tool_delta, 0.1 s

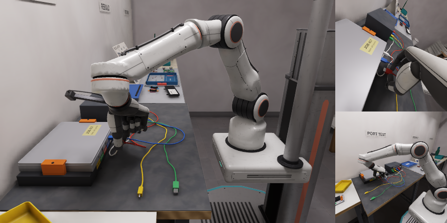R -143 376 694, -3 100 4, 14 -3 99, 4, tips 24 48 154, 26 83 156, 9 64 89, -15 60 80, -31 60 72. Base. Camera 417, 0 35 94, 100 0 0

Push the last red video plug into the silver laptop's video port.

R503501505500500500496t501512495i502488494m500499501r500500500l501500500 B500500500
